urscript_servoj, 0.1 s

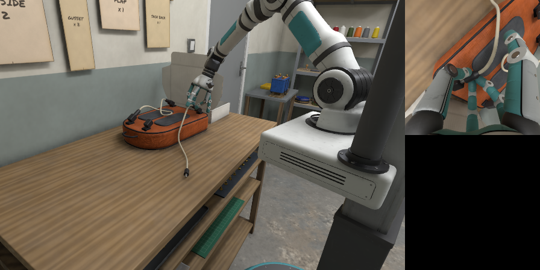R joints 12 40 87 30 54 -38, 682 -27 137, 12 39 -91, 98 10 18, 13, tips 0 -16 146, 89 -29 145, 8 11 145, -8 11 145, -89 -29 146. Torso joints 730. Base. Camera -124 715 452, 65 -65 -39, -69 -72 5
servoj([0.2106, 0.6991, 1.5246, 0.5306, 0.9449, -0.6706])
rq_move(234)
set_thumb([0.000, -0.016, 0.146])
set_index([0.089, -0.029, 0.145])
set_middle([0.008, 0.011, 0.145])
set_ring([-0.008, 0.011, 0.145])
set_little([-0.089, -0.029, 0.146])
set_torso([0.730])
set_base([0.000, 0.000, 0.0000])

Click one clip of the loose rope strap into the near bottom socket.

servoj([0.2161, 0.7068, 1.5164, 0.5272, 0.9481, -0.6729])
rq_move(236)
set_thumb([0.001, 0.013, 0.124])
set_middle([0.009, -0.011, 0.133])
set_ring([-0.012, -0.009, 0.136])
set_little([-0.090, -0.030, 0.145])
set_base([0.000, 0.000, 0.0006])
